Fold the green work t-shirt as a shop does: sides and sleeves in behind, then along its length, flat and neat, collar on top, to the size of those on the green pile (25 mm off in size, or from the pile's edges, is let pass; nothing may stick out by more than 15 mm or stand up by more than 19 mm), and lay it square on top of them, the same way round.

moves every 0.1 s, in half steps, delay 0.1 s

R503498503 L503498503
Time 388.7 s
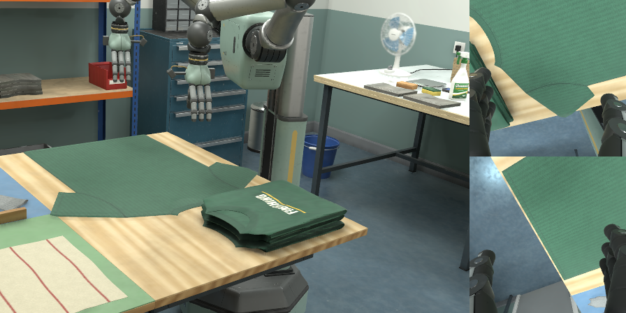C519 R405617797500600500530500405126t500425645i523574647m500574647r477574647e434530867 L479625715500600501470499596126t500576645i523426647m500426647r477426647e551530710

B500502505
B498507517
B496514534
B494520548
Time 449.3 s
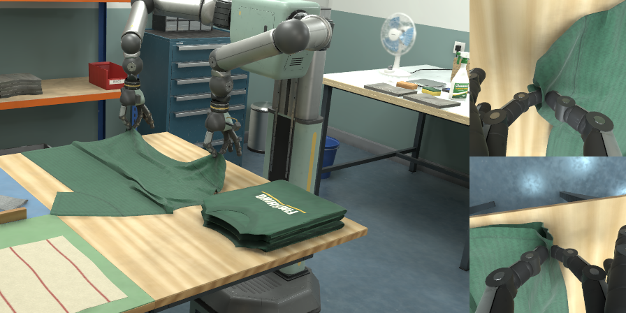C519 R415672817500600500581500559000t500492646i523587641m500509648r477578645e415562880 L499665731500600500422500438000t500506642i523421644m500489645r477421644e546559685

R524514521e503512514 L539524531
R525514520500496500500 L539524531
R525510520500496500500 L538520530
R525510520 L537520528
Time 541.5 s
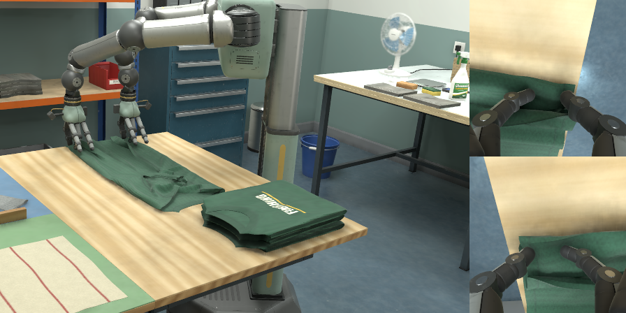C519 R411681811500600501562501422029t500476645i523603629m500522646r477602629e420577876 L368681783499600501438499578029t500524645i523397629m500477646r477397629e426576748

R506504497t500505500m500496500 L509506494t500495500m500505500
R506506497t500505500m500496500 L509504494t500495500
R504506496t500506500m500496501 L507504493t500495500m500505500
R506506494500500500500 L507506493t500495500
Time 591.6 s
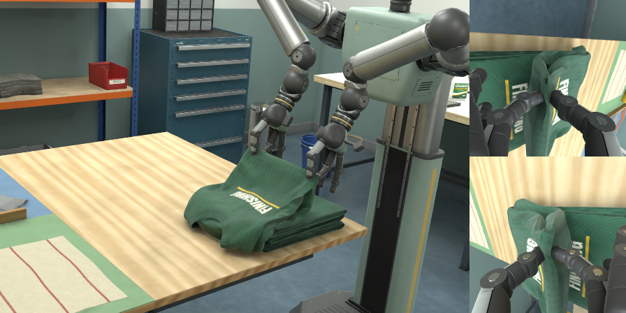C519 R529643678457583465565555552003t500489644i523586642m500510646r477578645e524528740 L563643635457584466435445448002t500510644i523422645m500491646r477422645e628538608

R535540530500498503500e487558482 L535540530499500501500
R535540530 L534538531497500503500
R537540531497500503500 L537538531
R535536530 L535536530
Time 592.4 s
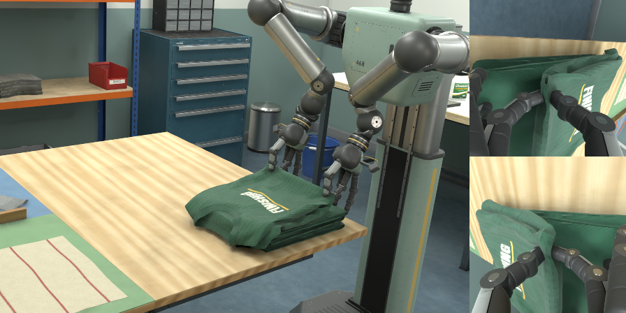C519 R544660689455582463563558551003t500489644i523586642m500510646r477577645e526545726 L578659646455582464437442448002t500510644i523423645m500491646r477423646e612553614

R521528521 L523526520497500500500
R517530517 L518528513r500494497
R510528510 L511526506e463528528
R501524504 L503522500e462516535
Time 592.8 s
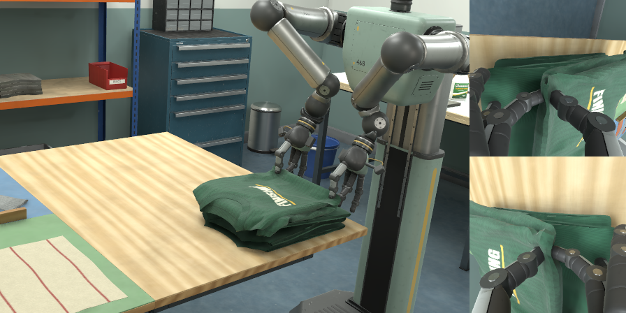C519 R549662694458583463564556552003t500489644i523585643m500510646r477567648e528549723 L583662651455583466435444449002t500510644i523424646m500491646r477432649e605555619

R494518500497502508500
L496508493
hold
R493512499
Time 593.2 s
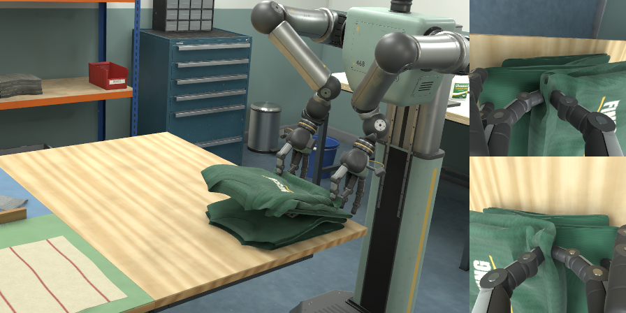C519 R550664694458583463564556552003t500489644i523586642m500510646r477575646e529551722 L584664652455583466435444448002t500510644i523423645m500491646r477424646e602556622

hold
hold
hold
hold
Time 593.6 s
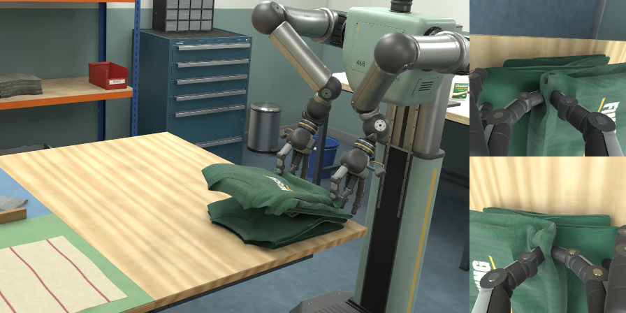C519 R550664694457583463564556552003t500489644i523587642m500510646r477576645e529551722 L584664652455582465436443448002t500510644i523422645m500491646r477423645e601556622

hold
hold
hold
hold
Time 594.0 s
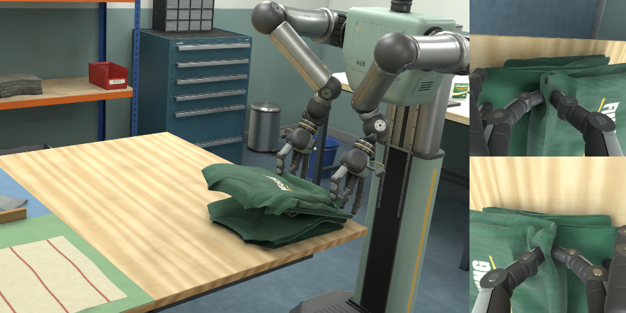C519 R550664694457583463564556552003t500489644i523587642m500510646r477576645e529551722 L584664652455582465436443449002t500510644i523422645m500491646r477423645e601556622

hold
hold
hold
hold
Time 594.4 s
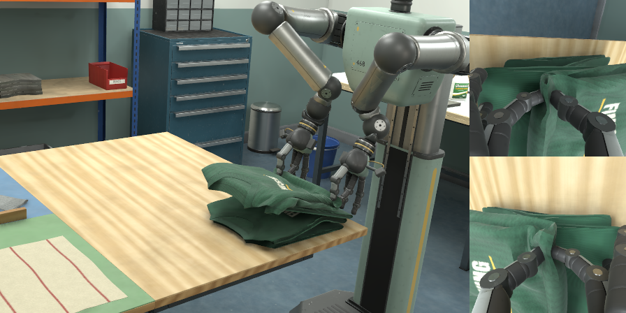C519 R550664694457583463564556552003t500489644i523587642m500510646r477577645e529551722 L584664652455582465436443449002t500510644i523422645m500491646r477423645e601556622

hold
R492508500 L496504493
hold
R492506497 L496502493
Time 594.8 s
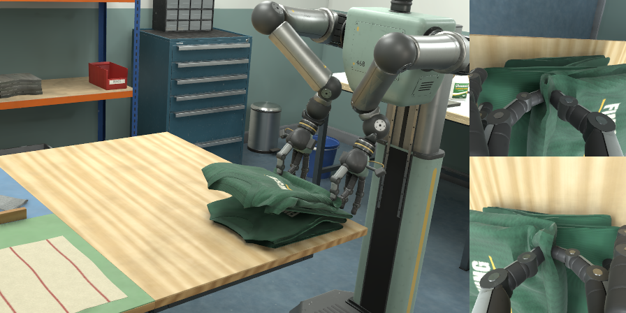C519 R550664694457583463565556552003t500489644i523587641m500510646r477577645e529551721 L584664652455582465436443448002t500510644i523422645m500491646r477423645e601556622

hold
R492504500 L497500494
L497498494
R493504499
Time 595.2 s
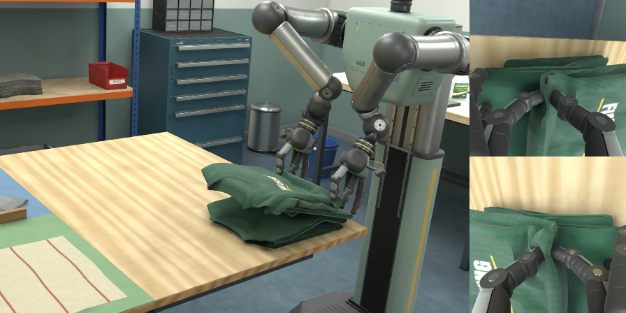C519 R549663694457582463564557551003t500489644i523587641m500510646r477578645e529551721 L584663651455582465436443449002t500510644i523422645m500491646r477422645e601556623

R493502499 L497498497
L497498497
R493502501 L497498497
R493502501 L499496499
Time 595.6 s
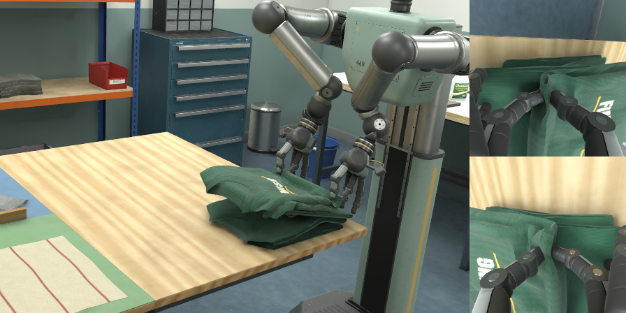C519 R549663694457582463564557551003t500489644i523587641m500510646r477578645e530550721 L584663651455582465436443449002t500510644i523422645m500491646r477421645e600556623

R494500500 L499494499
R496500501 Le490494510
R496500501 L500496500e489484514
R496498501 L500494500499500501500e487484516
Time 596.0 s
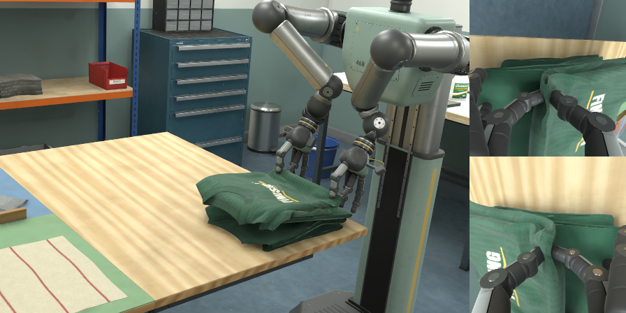C519 R549662694456582463564557551003t500489644i523587641m500510646r477576645e530550721 L583662651455582464436442449002t500510644i523422645m500491646r477423645e600554624

R496498501 L500494500e489486514
R499496501 L500492500e493488510
R499494501 L500492500e496490507
R499494501 L501492501
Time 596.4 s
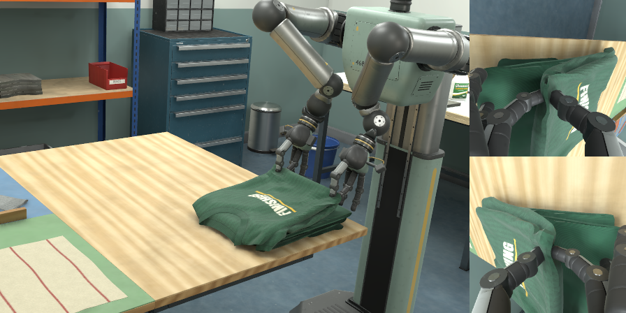C519 R549661694456582463564558551003t500489644i523587641m500510646r477574646e530549721 L583660651454581464437442449002t500510644i523422645m500491646r477424646e598550627

R499494501 L501490501
R500492503 L500490500
R500492503 L501492501
L503494503
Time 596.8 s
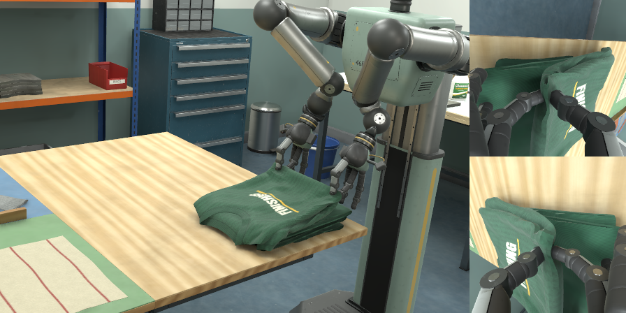C519 R548659694455581463563558551003t500489644i523587641m500510646r477575646e531548720 L583659650454581464437442449002t500510644i523422645m500491646r477423645e598548627

R501496501 L501496504
hold
R500500500
L501498501
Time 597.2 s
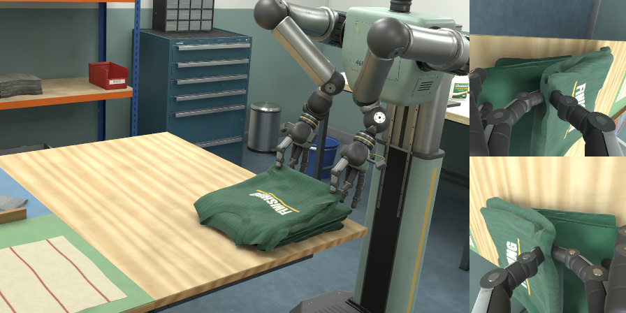C519 R549658694455581463563558551003t500489644i523587641m500510646r477576646e531547720 L583658651454581464436442449002t500510644i523422645m500491646r477423645e598548628

hold
hold
hold
R500500503501500499500 L501498501503500497500
R500498503506500494500 L501496501506500494500
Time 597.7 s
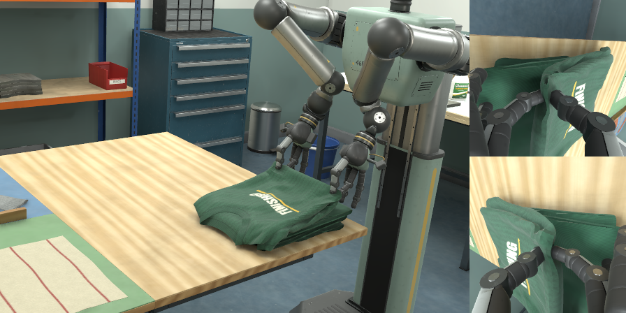C519 R549658694455581463563558551003t500489644i523587641m500510646r477576646e531547720 L583658650454581464437442449002t500510644i523422645m500491646r477423645e598548628

R501498501507500493500 L501496501506500492500e548494455
R504498501506500492500 L504498504507500490500
R508498506504500493500 L508500506
R510498507503500497500 L508498509503500497500
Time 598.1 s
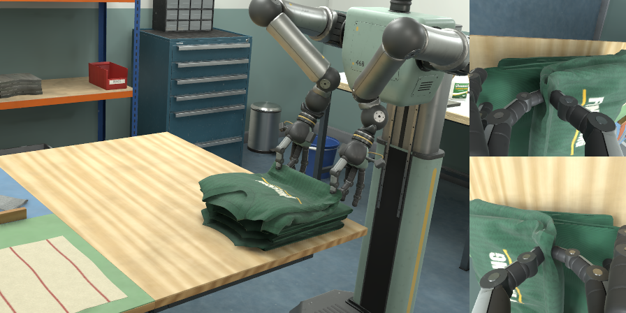C519 R549658694459585467566553554003t500489644i523587641m500510646r477577645e527545726 L583658650459585467433448447002t500510644i523422645m500491646r477423645e606546620

R510500510501500499500 L510500510503500497500
R511502509 L511502509
R511502509 L511502509
R510502507 L511502509
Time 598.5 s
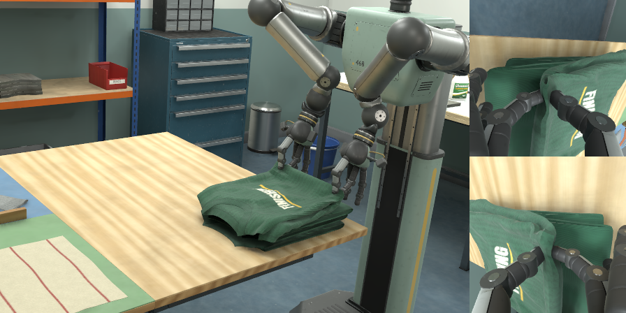C519 R551659695461586468567550554003t500489644i523587641m500510646r477577645e527545725 L585658652461587469432450446002t500510644i523422645m500491646r477423645e607546619

R510504507 L510504507
R510506507 L508504509
R508506506 L507506507
R504508504499500501500 L507510504499500501500
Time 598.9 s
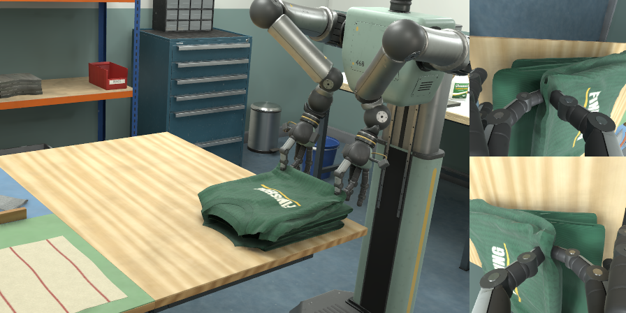C519 R553660696461586468567550554003t500489644i523587641m500510647r477577645e528547723 L587659653461587469432450446002t500510644i523422645m500491646r477423645e605548620

R503510503 L506510503497500503500
R504510501497500503500 L503510503497500503500
R503510503e511512486 L501510504497498503500
R503510503499500504500e510508487 L501510504497498503500
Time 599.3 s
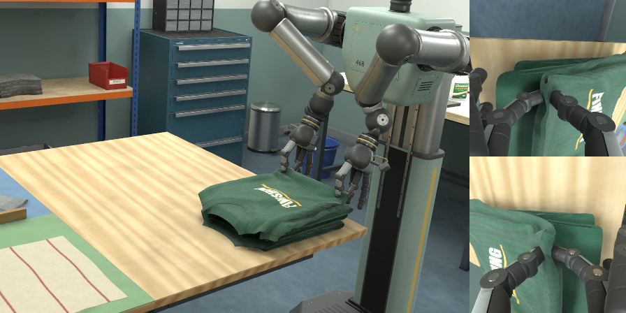C519 R553662696460585467567552554003t500489644i523587641m500510646r477577645e530549721 L588662653460586468433449447002t500510644i523422645m500491646r477423645e602551622

R501510501e506514492 L503510503497500503500
R501512501497500503500e504516493 L503510503497500503500
R501510501e504514493 L501510501
R501508501e501506499 L501508501499500501500
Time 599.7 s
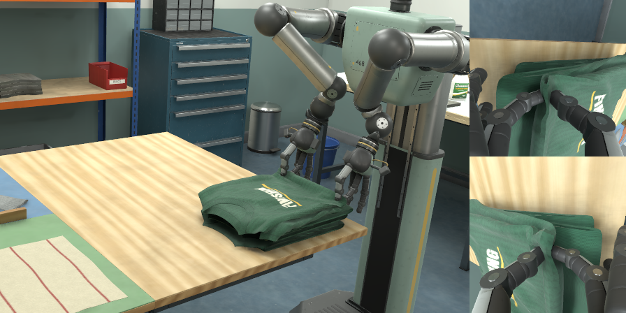C519 R553665696458584466566554553003t500489644i523587641m500510646r477578645e532552718 L588664653458584467434446447002t500510644i523422645m500491646r477423645e598554626

R499506501e497504503 L500504500
Re496504504 L501502501
hold
hold
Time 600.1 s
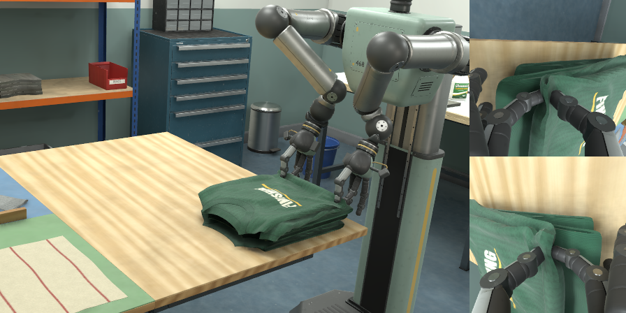C519 R553666696458584465565554553003t500489644i523587641m500510646r477578645e533553718 L588665653457584466434446448002t500510644i523422645m500491646r477423645e598556626

hold
R500498500
R499496499 L499498501
R496496499 L496498499
R494498497 L494498497
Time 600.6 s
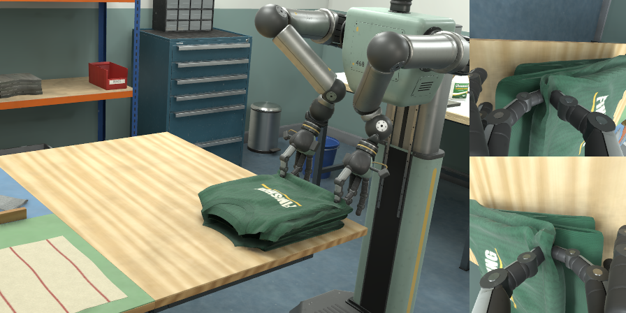C519 R553666696458584466565554553003t500489644i523587641m500510646r477578645e532553718 L587665653458584466434446448002t500510644i523422645m500491646r477423645e598556626

R493498496 L494498497
R492498494 L493498496
R492500494 L492498494
R493500493 L492500494
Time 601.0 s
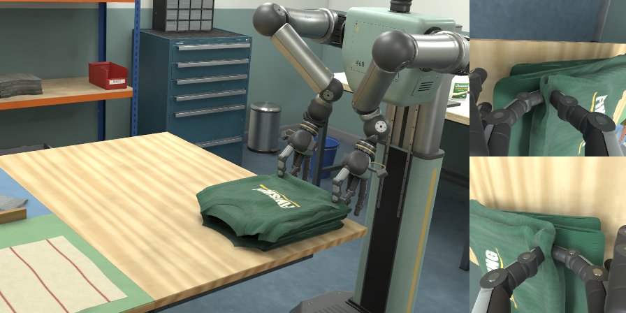C519 R551665695458584466565554553003t500489644i523587641m500510646r477579644e530552720 L586665651458584466434446448002t500510644i523422645m500491646r477422645e601555623

R494500494 L493500496
R492498494 L493498496e530504476
R492498494 L493498496e533516470
R492500494 L493500493e530516473
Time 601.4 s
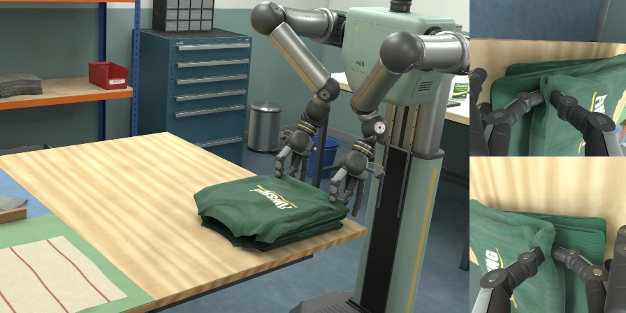C519 R549665693458584466565554553003t500489644i523587641m500510646r477579644e529551722 L584665650458584466434446448002t500510644i523422645m500491646r477421644e605555620

R493500496 L493500493e527504482
R493500496 L493500496e518502487
R494500497 L494500497e513506490
R496500499 L496500499e514510489
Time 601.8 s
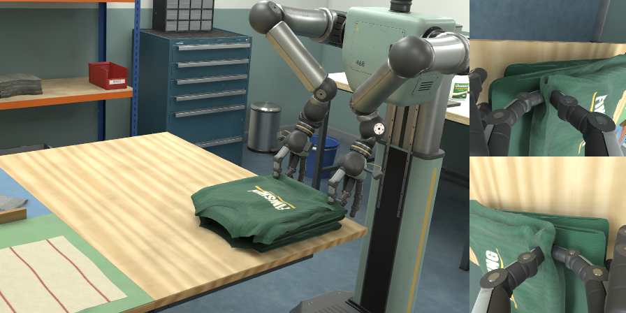C519 R547666692458584466565554553003t500489644i523587641m500510646r477580644e528551723 L582665649458584466434446448002t500510644i523422645m500491646r477420644e609556615

Le516512490
hold
R500498500
hold
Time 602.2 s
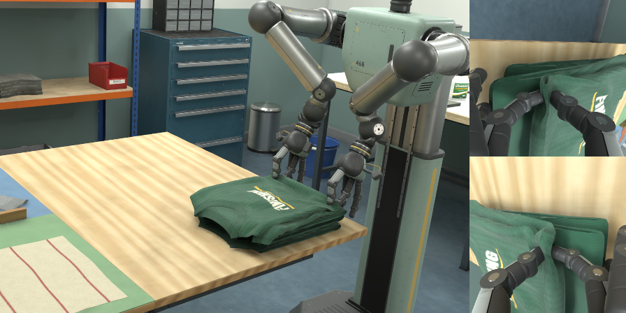C519 R547666691458584466565554553003t500489644i523587641m500510646r477579644e527551724 L582665648458584466434446448002t500510644i523422645m500491646r477421644e612558614

hold
hold
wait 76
R501498504
R504498504 L504496504
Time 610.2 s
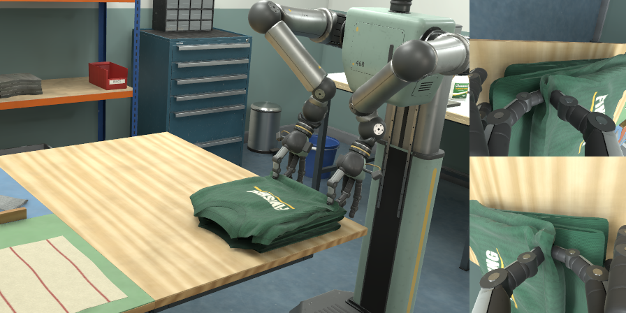C519 R547665691458584465565554553003t500489644i523587641m500510646r477579644e527551724 L582665648457584466434446448002t500510644i523422645m500491646r477421644e611558614

R507496507 L507496507
R510496510 L508496509
R511498511 L511498511
R514498511 L513498513
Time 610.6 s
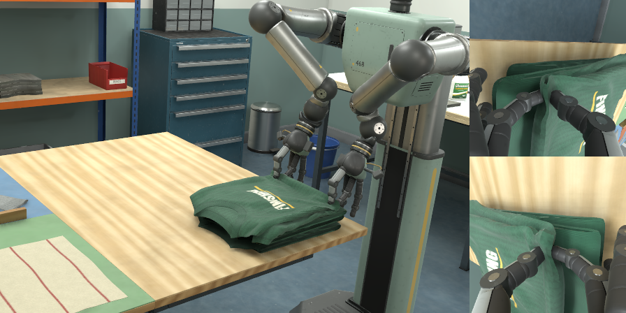C519 R548665692458584465565554552003t500489644i523587641m500510647r477578645e528550723 L582665649457584466434446448002t500510644i523422645m500491646r477422645e610558615

R514498511 L514498514
R514500511 L514498514
R514500511 L514500514e479500518
R514500511 L513500513e476492524
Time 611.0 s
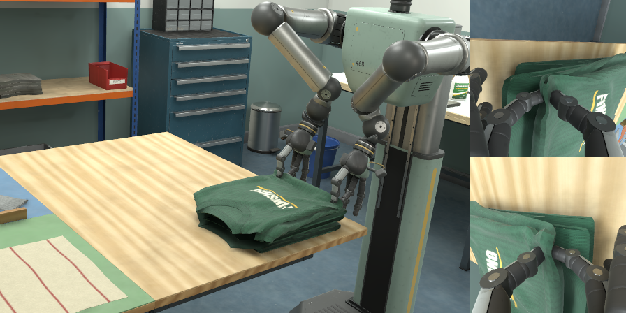C519 R550665694458584466565554553003t500489644i523587641m500510647r477578645e530551721 L585665651457584466434446448002t500510644i523422645m500491646r477422645e606559618

R511502511 L510502510e480490523
R508502511 L508502509e480492520
R507498507 L508498509e489494514
L507498507e496498507
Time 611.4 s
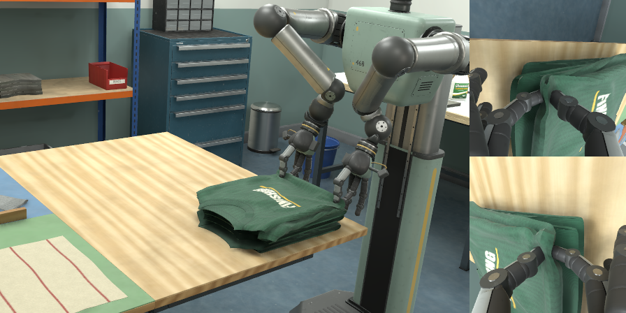C519 R552665696458584465565554553004t500489644i523587641m500510647r477578645e531553719 L587665653457584466435446448002t500510644i523422645m500491646r477422645e600558623

R504500504
hold
hold
hold
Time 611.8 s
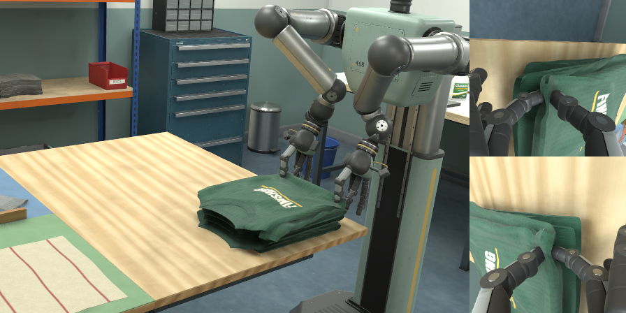C519 R553666696458584466565554553004t500489644i523587641m500510647r477578645e532553718 L588665653457584466434446448002t500511644i523422645m500491646r477422645e599558625

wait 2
R501498501 L503498503
R500498500t500509495i500504497m500482490r500504498 L501496501t500492496i500495498m500517491r500496498
R500496500t500485501i500508494m500509499r500515492 L501494501501500499500t500515501i500487493m500490500r500487493
R501494501503500497500t500466501i500514489m500533500r500518489 L500494503503500497500t500534501i500481489m500466501r500481489
R501494501504500496500t500463501i500514489m500539501r500518489 L501494501504500496500t500537500m500460500r500482489
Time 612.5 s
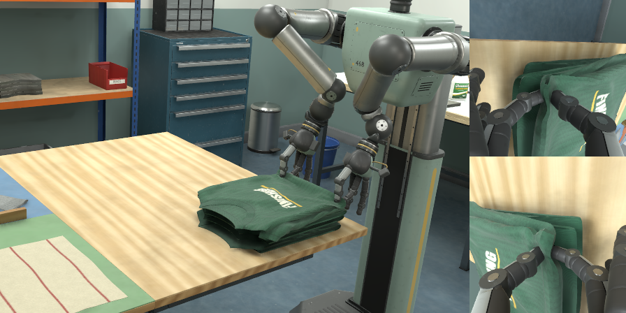C519 R553665696458584466565554553006t500487644i523587641m500511646r477582643e532553718 L588665653458584467434446447005t500513644i523418643m500490646r477418643e600557624

R503494503504500493500t500469499m500532500r500512491 L504494504506500494500t500531499i500487491m500467499r500486489
R506496506507500490500t500483498i500507494m500522499r500508494 L506494506507500490500t500517499i500491493m500478499
R507498507510500490500t500493499i500506495m500510499 L506494509509500489500t500507499m500492499
R507496507509500492500m500502500r500502498 L506494509509500492500m500499500r500498498
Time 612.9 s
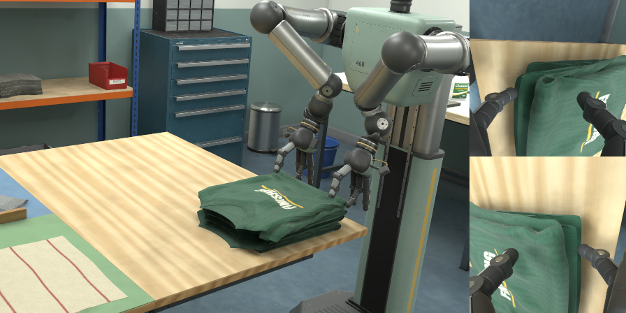C519 R553664696462587469568549555077t500453645i523598634m500547647r477600631e528550723 L588664653462588470432452445077t500547645i523400632m500452646r477401632e606554618

R507494507507500490500m500499500 L507494507507500490500t500501500i500499499r500498498e541500470
R506490506509500489500 L507490507509500489500e547502468
R504486504510500487500r500502498 L504486504510500487500m500501500e547496470
R500478503513500484500m500499500r500503498 L500478500513500484500r500495495
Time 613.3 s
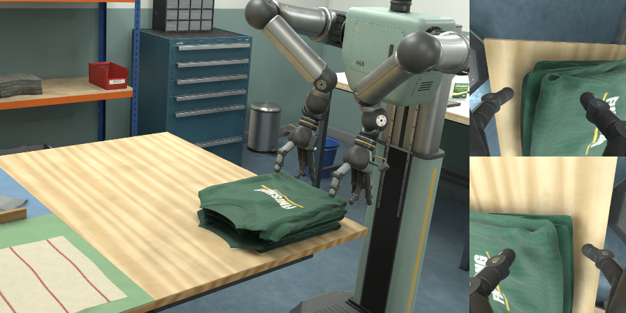C519 R554663698469592475571540558081t500451645i523602630m500549646r477599632e524548728 L589663654469592476428461443081t500549645i523398630m500451646r477402634e614553612

R494468500514500480500 L496466496516500482500
R484456496516500479500r500504497 L490454487517500480500
R472446491517500477500r500502498 L485446479518500479500
R460438486516500479500e486456559 L477438466517500480500i500498498
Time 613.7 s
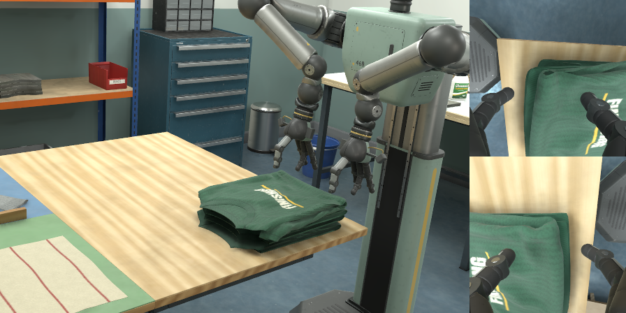C519 R553657697482597485575523561080t500450645i523602629m500548646r477602630e518541740 L589656653482597486424477439081t500550645i523399630m500451646r477402633e627546607

R446434483516500482500e493454552 L470432453516500482500
R435430480513502484500r500502498 L466430440513500484500
R425432479509502489500r500503497 L463432432510500487500
R418436477507500493500 L458436426506500492500r500498498
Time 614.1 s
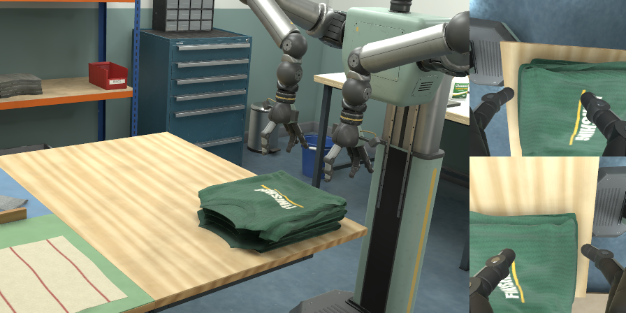C519 R542643693496600496578506563080t500450645i523602629m500548646r477600631e516532752 L583642643496600497422495438081t500550645i523399631m500451646r477402633e638538605

R418444477504500496500 L459444428e499474510
R425454479 L462454433501498499500r500495496e493470513
R431462479 L463462438e487470516
R446474483 L470474453e483484511
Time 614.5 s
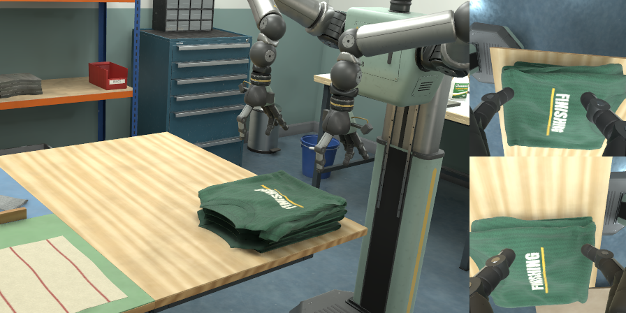C519 R524630688500600499578500563080t500450645i523602629m500548646r477600631e517526756 L573630627500600501422501437081t500550645i523399631m500451646r477403634e640531606

R458482486 L478482463
R476492493 L486492477r500498498
R489496497 L493496490
R497498500500500500500
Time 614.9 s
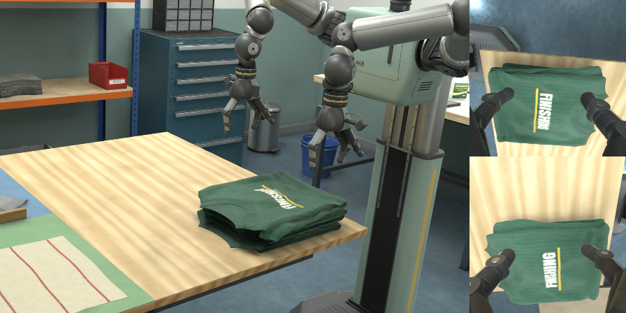C519 R514626684500600499578500563080t500450645i523602629m500548646r477600631e518525754 L568626618500600501422501437081t500550645i523399631m500451646r477399630e638529608

Lr500498498
Lr500497497
hold
L501498501
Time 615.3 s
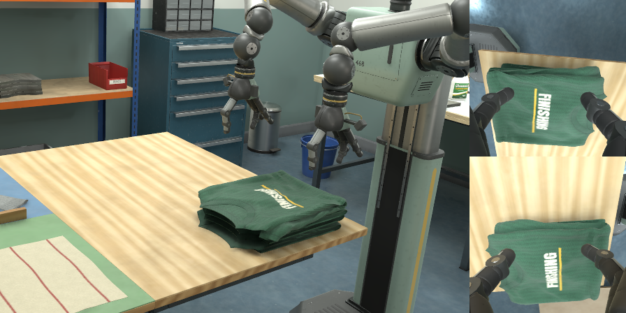C519 R514626684500600500578500563080t500450645i523602629m500548646r477600631e518525754 L567626617500600501422500437081t500550645i523399631m500451646r477399631e638529608

hold
Lt500501501i500499499m500499501r500498499
Lt500508502i500506504m500493502r500505504
Lt500516502i500515510m500486502r500513509
Lt500519501i500522513m500479500r500522514
Lt500517499i500516509m500485499r500522512
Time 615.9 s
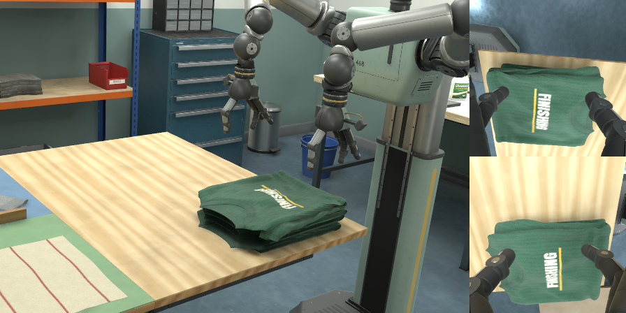C519 R514626684500600500578500563080t500450645i523602629m500548646r477600631e518525754 L567626617500600501422500437101t500560647i523411640m500441648r477407636e638529608

Li500508503m500488498r500516508
Lt500508498i500500499
Li500497497
Li500496497m500499500
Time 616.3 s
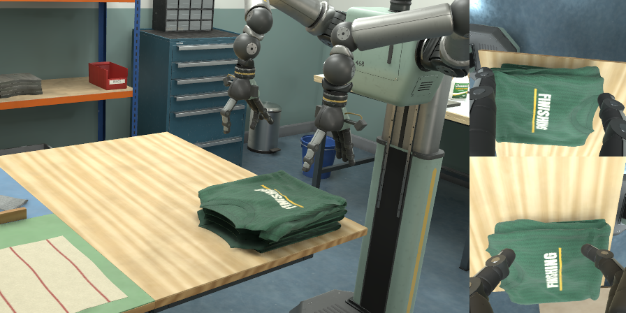C519 R514626684500600500578500563080t500450645i523602629m500548646r477600631e518525754 L567626617500600501422500437126t500573646i523427649m500427647r477425646e638529608

Rt500498501i500499501m500501501r500502498 Li500495497
Rt500492502i500492506m500507502r500495504
Rt500484502i500485511m500515502r500489508 Li500495496
Rt500481501i500477515m500522500r500482512
Rt500482499i500478512m500515499r500480510 Li500496497
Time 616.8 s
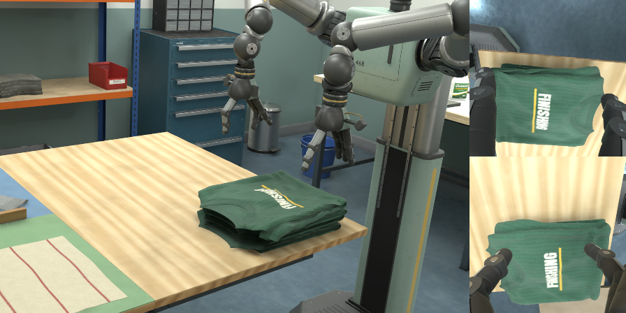C519 R514626684500600500578500563094t500444647i523596635m500555648r477594636e518525754 L567626617500600501422500437126t500576645i523427649m500426647r477426647e638529608

Rm500511498 Li500500499
Rt500492498i500492503
hold
hold
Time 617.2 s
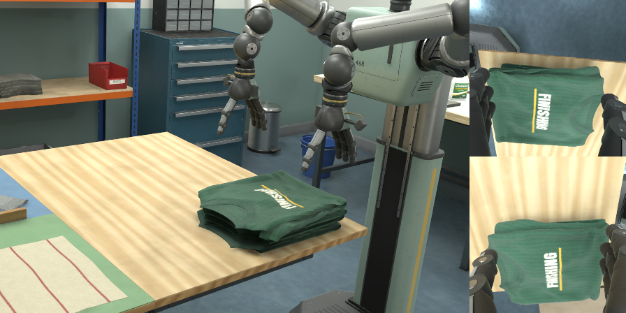C519 R514626684500600500578500563126t500427646i523575647m500572647r477574647e518525754 L567626617500600501422500437126t500576645i523425647m500426647r477426647e638529608

R499500501499498501500t500503500i500497500m500496500r500497500 L499500501499504501500t500496500i500504500m500503500r500504500
R499500499499494501500t500507500i500493500m500492500r500493500 L497502500500506503500t500493500i500507500m500507500r500507500
R496504496496490501500t500510500i500490500m500490500r500490500 L493504499500510503500t500490500i500510500m500510500r500510500
R493506493493484501500t500511500i500489500m500490500r500490500 L490506496499516507500t500489500i500510500m500511500r500510500
